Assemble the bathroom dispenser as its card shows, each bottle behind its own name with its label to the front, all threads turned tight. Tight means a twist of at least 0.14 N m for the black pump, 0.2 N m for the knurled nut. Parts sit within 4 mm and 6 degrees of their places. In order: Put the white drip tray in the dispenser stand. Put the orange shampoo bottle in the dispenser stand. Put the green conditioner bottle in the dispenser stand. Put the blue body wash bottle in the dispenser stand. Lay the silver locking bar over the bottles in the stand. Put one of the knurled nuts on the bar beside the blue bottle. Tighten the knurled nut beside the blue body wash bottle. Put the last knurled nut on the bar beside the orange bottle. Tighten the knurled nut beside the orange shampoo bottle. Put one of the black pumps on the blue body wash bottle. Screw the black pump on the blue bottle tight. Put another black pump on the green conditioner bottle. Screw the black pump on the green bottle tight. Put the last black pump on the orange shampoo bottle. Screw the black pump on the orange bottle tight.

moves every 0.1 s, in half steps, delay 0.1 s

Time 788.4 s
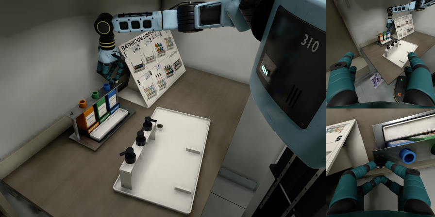C539 R451624451500600500436500423016t518484629i519516630m481505626r481496625e527558447 L510567261457536583590508543112t519566631i519434631m481434631r481566631e597584237

R503496497
hold
Rm500471477r500529476
Rt500529484i500457467m500471476
Rt500521491i500467480m500479485r500521485
Rt500506498i500489496m500496497r500504497
Rt500498500i500501500m500505500r500495500
Rt500497500i500503500m500507500r500493500
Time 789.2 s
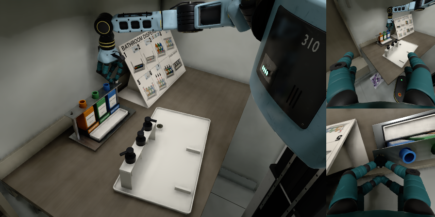C539 R451624451500600500436500423016t518484629i519516630m481506626r481495626e527558446 L510567261457536583590508543112t519566631i519434631m481434631r481566631e597584237

Rt500495500i500505500m500510501r500490501
Rt501493501i500507501m500513504r500486504
Rt501492501i500507501m500513504r500486504
Rt500497501i500503501m500510504r500489504
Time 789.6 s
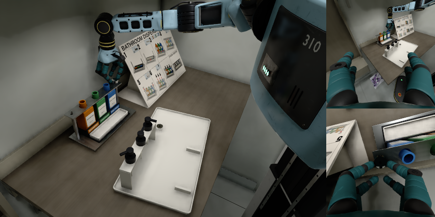C539 R451623450500600500436500423027t518478630i519521630m481515627r481485627e527558446 L510567261457536583590508543112t519566631i519434631m481434631r481566631e597584236

R503500500
hold
hold
hold
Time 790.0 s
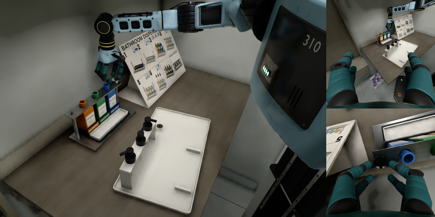C539 R451624450500600500436500423033t518475631i519525631m481525631r481475631e527559446 L510567261457536583590508543112t519566631i519434631m481434631r481566631e597584236

R501498493500464500500t500499500i500501500m500501500r500499500
R499498486500426500500
R498498479500398500500
R498500479500394500500
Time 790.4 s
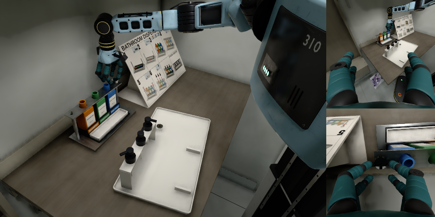C539 R451624449500600500456500410035t518474631i519525631m481526631r481474631e527558446 L510567261457536583590508543112t519566631i519434631m481434631r481566631e597584236

R499500486500422500500
R501498493500456500500
hold
hold
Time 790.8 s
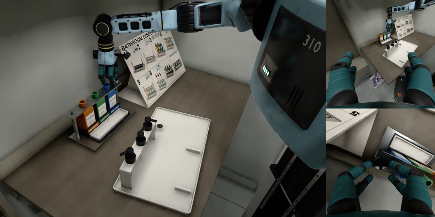C539 R450624447500600500496500400035t518474631i519525631m481526631r481474631e526558446 L510567261457536583590508543112t519566631i519434631m481434631r481566631e597584236

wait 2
Rt500511500i500488500m500489500r500511500
hold
Rt500511500m500489500r500511500
Rt500507497i500487495m500489496r500511496
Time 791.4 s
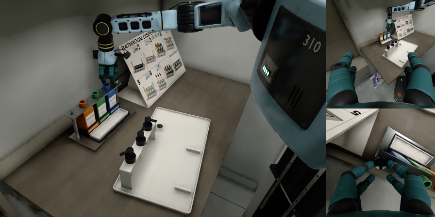C539 R450623447500600500497500400022t518481631i519519632m481519631r481481631e526558446 L510567261457536583590508543112t519566631i519434631m481434631r481566631e597584236

Rt500519490i500469482m500474485r500526485
Rt500528483i500457469m500464473r500536474
R503500500500510500500m500472478r500528479
R504498504500526500500t500528484i500458469m500473479r500527480
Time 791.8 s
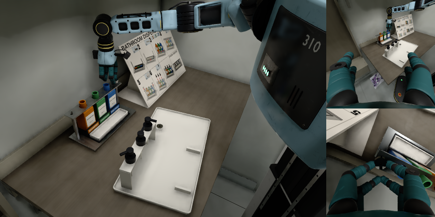C539 R450624447500600500497500400019t518482630i519517631m481505626r481495625e526558446 L510567261457536583590508543112t519566631i519434631m481434631r481566631e597584236

R506498505500544500500t501528484i500458468r500527479
R509496508500554500500i500458469m500473479
R510496507500558500500
R510496507500558500500
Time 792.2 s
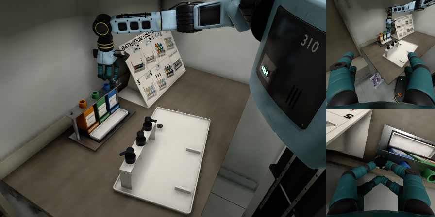C539 R450624448500600500478500403016t518484629i519516630m481505625r481495625e526559446 L510567261457536583590508543112t519566631i519434631m481434631r481566631e597584237

R512496505500558500500
R513496504501558499500
R511496502501550499500
hold
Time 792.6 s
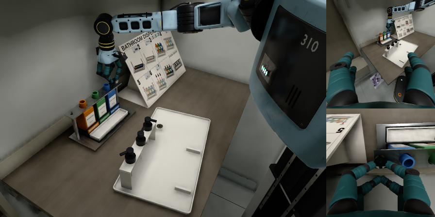C539 R450624450500600500448500415016t518484629i519516630m481505625r481495625e527559446 L510567261457536583590508543112t519566631i519434631m481434631r481566631e597584237

R508496497500516500500
hold
hold
hold
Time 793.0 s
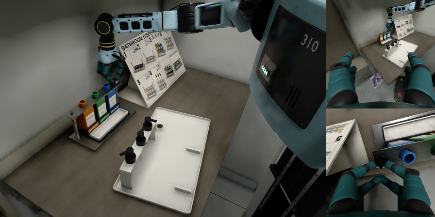C539 R451624450500600500436500423016t518484629i519516630m481505625r481495625e528559446 L510567261457536583590508543112t519566631i519434631m481434631r481566631e597584237

R504496496
hold
hold
hold
Rt500523488i500463475m500476483r500524483
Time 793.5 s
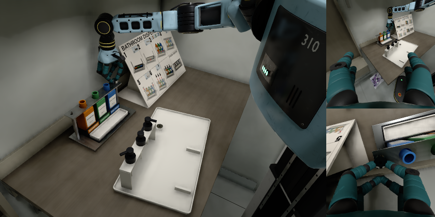C539 R451624450500600500436500423016t518484629i519516630m481505625r481495625e527559446 L510567261457536583590508543112t519566631i519434631m481434631r481566631e597584237

Rt500510496i500482492m500489494r500511494
Rt500499500i500501500m500501500r500499500
Rt500497500i500503500m500504500r500496500
Rt500496500i500504500m500506500r500494500
Rt500494501i500506500m500512503r500488503
Rt500493501i500506500m500514504r500486504
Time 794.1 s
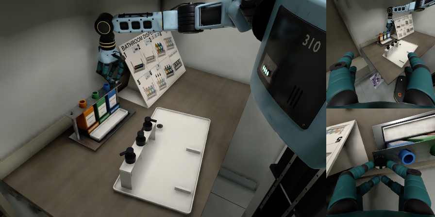C539 R451624450500600500436500423025t518479629i519520631m481510626r481490626e527559446 L510567261457536583590508543112t519566631i519434631m481434631r481566631e597584237

Rt500495501m500512504r500488504
R501500501t500500501m500508503r500492503
Rt500501501m500505502r500495502
hold
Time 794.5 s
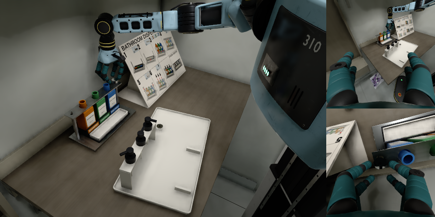C539 R451624450500600500436500423035t518474631i519525631m481523630r481477630e527559446 L510567261457536583590508543112t519566631i519434631m481434631r481566631e597584236

R503498500
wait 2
R500498494500464500500m500501500r500499500
R497498489500426500500
R495498482500398500500
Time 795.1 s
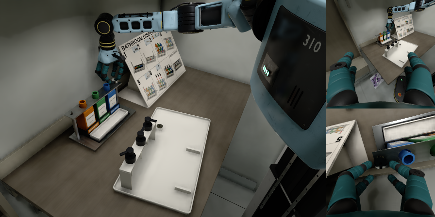C539 R451624450500600500439500421034t518475631i519525631m481525631r481475631e527559446 L510567261457536583590508543112t519566631i519434631m481434631r481566631e597584236

R496498480500394500500
R499498486500420500500
hold
hold
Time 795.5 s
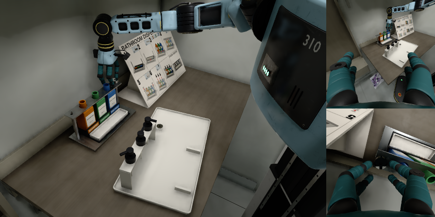C539 R450624447500600500489500401034t518475631i519525631m481525631r481475631e526559446 L510567261457536583590508543112t519566631i519434631m481434631r481566631e597584236

hold
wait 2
Rt500503499i500498500m500496499r500503499
R503500497t500508498i500489498m500487497r500512497
Rt500510500i500490500m500489500r500510500
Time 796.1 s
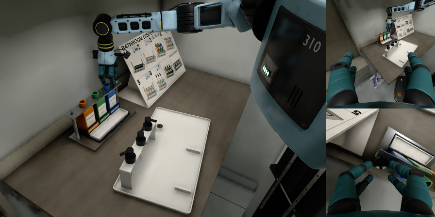C539 R450624447500600500497500400034t518475631i519525631m481525631r481475631e526559446 L510567261457536583590508543112t519566631i519434631m481434631r481566631e597584236

Rt500506500i500493500m500494500r500507500
Rt500511496i500483494m500484494r500516494
Rt500523488i500466480m500469481r500531481
Rt500530482i500457469m500463471r500537472
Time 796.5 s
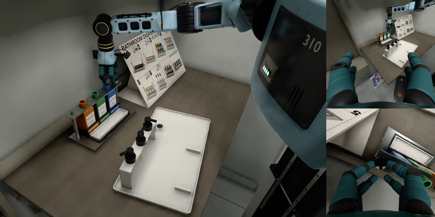C539 R450624447500600500497500400021t518481631i519519631m481513630r481487629e526559446 L510567261457536583590508543112t519566631i519434631m481434631r481566631e597584236

R503498500500502500500t501528483m500472477r500528478
R504496501500518500500t501531483i500456468m500470476r500530477
R507496504500536500500t501529484i500457469m500470477
R509496505500550500500
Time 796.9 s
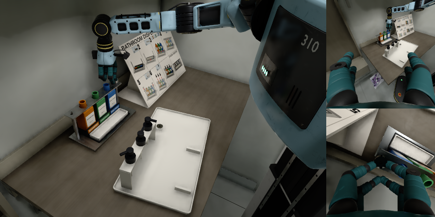C539 R449624447500600500495500400016t518484629i519517630m481504625r481495625e526559445 L509567261457536583590508543112t519566631i519434631m481434631r481566631e597584237

R510496507500556500500
R510496507500560500500
R512496505501560499500
R513496504501560499500
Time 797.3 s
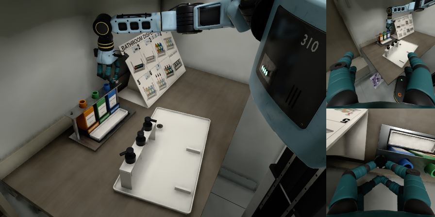C539 R450624449500600500466500406016t518484629i519516630m481504626r481495626e527559446 L510567261457536583590508543112t519566631i519434631m481434631r481566631e597584237

R511496502501556499500
R511496500500542500500
hold
hold
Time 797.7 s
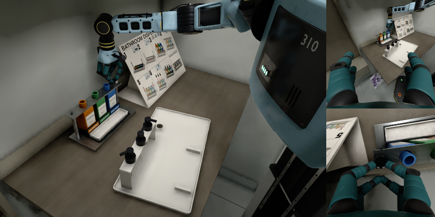C539 R451624450500600500440500420016t518484629i519516630m481504626r481495626e527560446 L510567261457536583590508543112t519566631i519434631m481434631r481566631e597584237

hold
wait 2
R504496496500500500500
hold
hold
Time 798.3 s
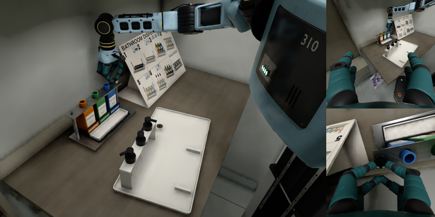C539 R451624451500600500437500423016t518484629i519516630m481504626r481495626e528560446 L510567261457536583590508543112t519566631i519434631m481434631r481566631e597584237

hold
Rt500518492i500471484m500480487r500520487
Rt500503499i500495498m500496498r500504498
Rt500498500i500502500m500502500r500498500
Rt500497500i500504500m500505500r500495500
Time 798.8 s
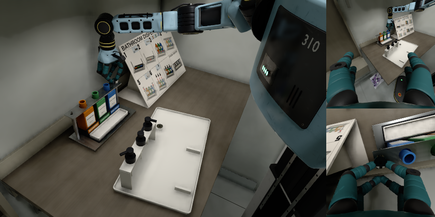C539 R451624450500600500437500422019t518483629i519517630m481505626r481494626e527560446 L510567261457536583590508543112t519566631i519434631m481434631r481566631e597584237

Rt500495500i500505500m500511501r500490501
Rt501493501i500507501m500514503r500487503
Rt501492502i500504501m500513504r500487504
Rt501497501m500510503r500490503
